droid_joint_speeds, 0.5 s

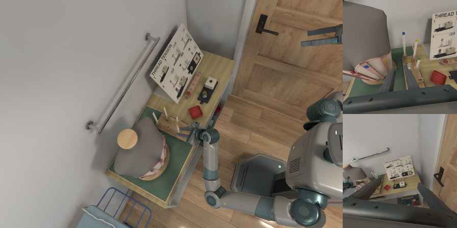R joints 98 134 -38 129 -59 77 34, 232 -556 631, 87 -2 -50, -24 -89 -38, 128. L joints 54 10 -50 106 15 -98 48, 732 6 294, 73 -9 -68, -12 -99 0, 30. Torso joints 853. Base. Camera 491 353 1571, 24 -32 -92, -93 -35 -13

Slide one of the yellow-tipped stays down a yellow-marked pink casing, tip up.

[0.00, 0.00, 0.01, 0.00, 0.00, 0.00, 0.00, 0.00, 0.02, -0.10, -0.03, -0.11, -0.03, 0.02, 0.00, 0.76, 0.000, 0.000, 0.000, 0.000]
